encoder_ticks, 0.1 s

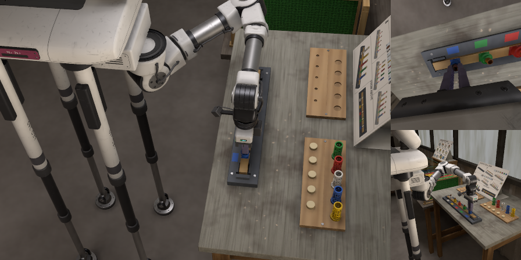R joints -44 103 81 133 74 87 89, 550 -145 955, 0 0 -100, -2 100 0, 11. Torso joints 618. Base. Camera 683 -1177 2352, -16 60 -78, 98 18 -7
1552,3220,2972,3563,2895,3042,3056,11,618,0,0,2048

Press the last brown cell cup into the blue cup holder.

1553,3220,2973,3563,2896,3042,3056,0,618,0,0,2048
